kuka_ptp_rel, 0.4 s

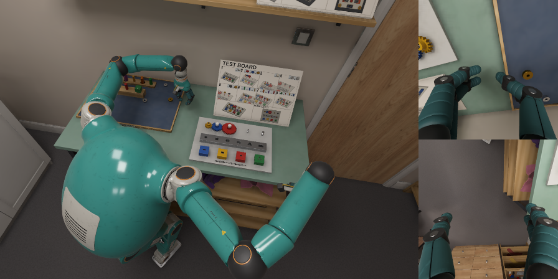R joints 104 141 -70 109 115 -99 -30, 272 -555 1013, 0 0 -100, 89 46 0, 126, tips 0 -75 146, 12 74 147, -12 74 147. L joints 103 61 -57 104 -90 98 166, 519 150 899, 6 -3 -100, -17 98 -4, 26, tips 0 22 146, 12 -21 146, -12 -21 147. Torso joints 372. Base. Camera -187 -487 1824, 50 33 -80, 60 -80 5

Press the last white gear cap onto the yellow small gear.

L: PTP_REL {A1 -8.03, A2 17.23, A3 4.36, A4 5.34, A5 1.43, A6 -3.53, A7 -5.21}
L: GRIP(25.7)
